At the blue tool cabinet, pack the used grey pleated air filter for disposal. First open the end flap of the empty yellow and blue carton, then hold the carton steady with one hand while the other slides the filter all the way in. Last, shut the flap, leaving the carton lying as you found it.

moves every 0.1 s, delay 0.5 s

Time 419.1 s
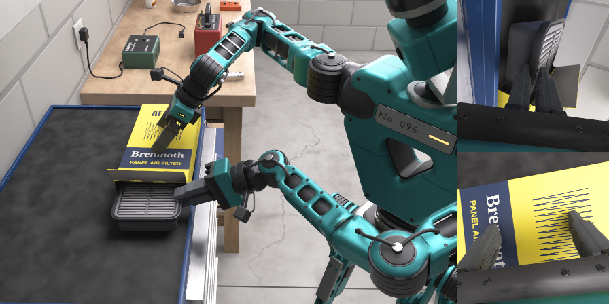C537 R459659471444583501502500600094e521615537 L474664425408539503461408500014e566642363

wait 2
L504499499
L513498499
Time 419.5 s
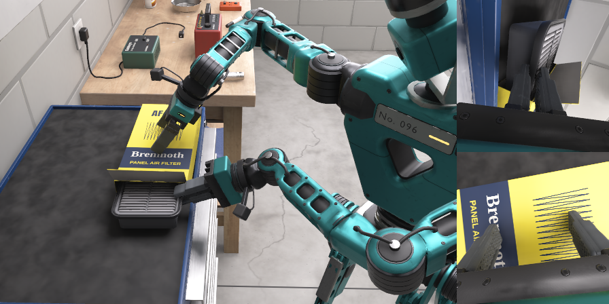C537 R459659471444583501502500600094e521615537 L474664425408539503461408500014e566642363

L515498494500504500500e507497481
L511500485500510501500e513496469
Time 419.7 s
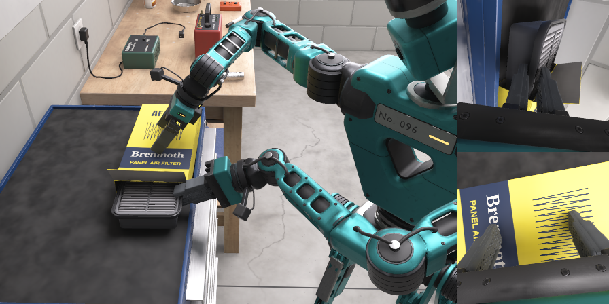C537 R459659471444583501502500600094e521615537 L474665425408539504461408500019e566642363

L506502477501514503500e519495461
L502503474501517503500e522493461
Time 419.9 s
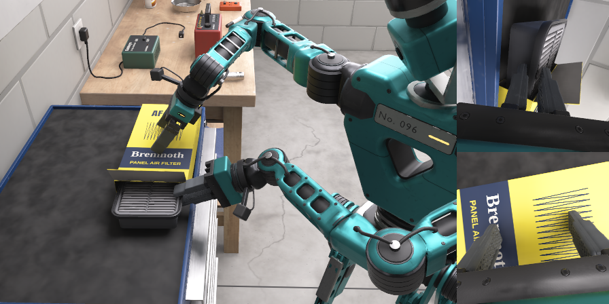C537 R459659471444583501502500600094e521615537 L474665425408540504460408500019e566642362

L500503472500518503500e522489464
L500504472500519503500
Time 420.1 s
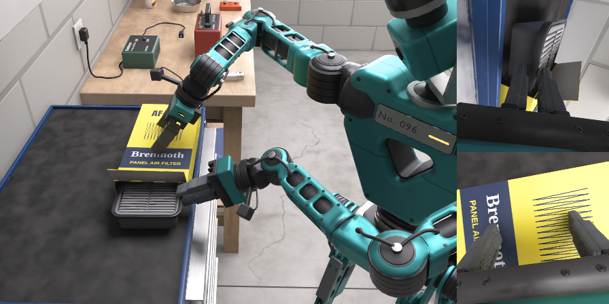C537 R459659471444583501502500600094e521615537 L478664425408540505460408500019e568642359

L500504472501519503500
L500503472501518504500
